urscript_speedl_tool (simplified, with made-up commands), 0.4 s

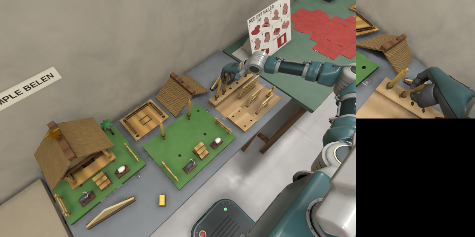R 235 768 674, 0 100 0, -66 0 75, 5, tips 15 37 124, 24 56 125, 6 58 125, -10 41 57, -21 38 54. Base. Camera 897, -2 86 51, 100 2 0

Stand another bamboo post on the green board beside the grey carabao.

speedl(in_tool([0.000, 0.000, -0.079, 0.00, 0.00, 0.00]), a=5)
rq_move(255)
set_thumb([0.000, 0.000, 0.000])
set_index([0.000, 0.000, 0.000])
set_middle([0.000, 0.000, 0.000])
set_ring([0.000, 0.000, 0.000])
set_little([0.000, 0.000, 0.000])
set_base([0.000, 0.000, 0.000])
